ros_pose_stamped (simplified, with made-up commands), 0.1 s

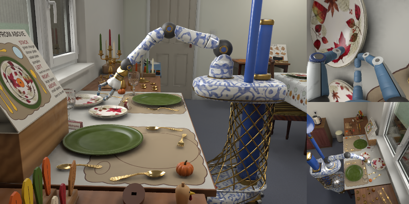R 770 -8 42, 56 -1 -83, -83 2 -56, 24, tips 0 -45 147, 7 4 146, -7 4 146. Base. Camera 477 1662 457, -1 -97 -25, -100 0 2
pose: {position: {x: 0.7702, y: -0.0079, z: 0.0424}, orientation: {x: -0.669, y: 0.684, z: -0.208, w: 0.203}}
gripper: {position: 0.0242}
thumb: {thumb_x: 0.0000, thumb_y: -0.0446, thumb_z: 0.1467}
index: {index_x: 0.0067, index_y: 0.0036, index_z: 0.1463}
middle: {middle_x: -0.0072, middle_y: 0.0038, middle_z: 0.1463}
base: {forward: 0.0000, left: 0.0000, turn_left: 0.000}

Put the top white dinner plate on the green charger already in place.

pose: {position: {x: 0.7789, y: -0.0079, z: 0.0421}, orientation: {x: -0.669, y: 0.684, z: -0.209, w: 0.204}}
gripper: {position: 0.0222}
thumb: {thumb_x: 0.0000, thumb_y: -0.0448, thumb_z: 0.1467}
index: {index_x: 0.0051, index_y: 0.0030, index_z: 0.1459}
middle: {middle_x: -0.0055, middle_y: 0.0032, middle_z: 0.1456}
base: {forward: -0.0001, left: 0.0002, turn_left: 0.000}
